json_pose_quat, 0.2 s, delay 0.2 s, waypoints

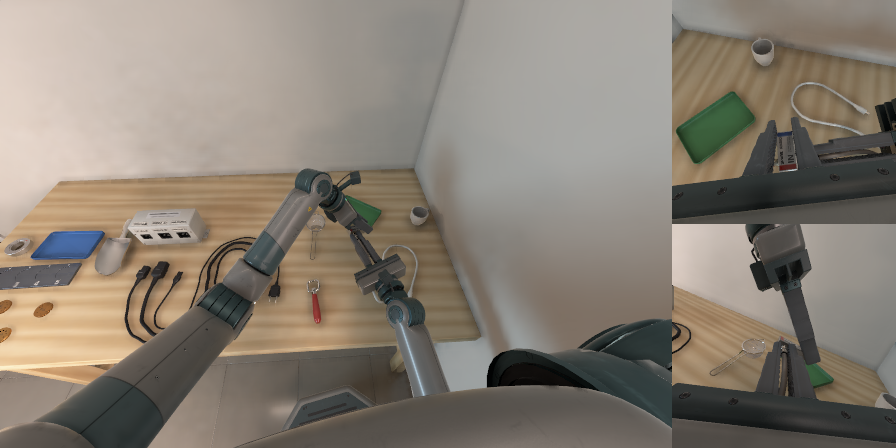R 551 -187 133, 98 16 -8, 17 -97 15, 11. L 589 -228 133, 3 -59 -81, -98 -17 8, 24. Camera 129 -19 747, 62 -15 -77, -24 -97 0
{"right": {"position": [0.551, -0.187, 0.133], "rotation": [0.004, -0.727, -0.115, -0.677], "gripper": 0.011}, "left": {"position": [0.589, -0.228, 0.133], "rotation": [0.229, 0.735, -0.603, 0.209], "gripper": 0.024}}

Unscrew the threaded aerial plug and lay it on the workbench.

{"right": {"rotation": [-0.345, -0.562, -0.477, -0.580], "gripper": 0.000}, "left": {"position": [0.588, -0.228, 0.133], "rotation": [0.229, 0.736, -0.603, 0.208], "gripper": 0.000}}
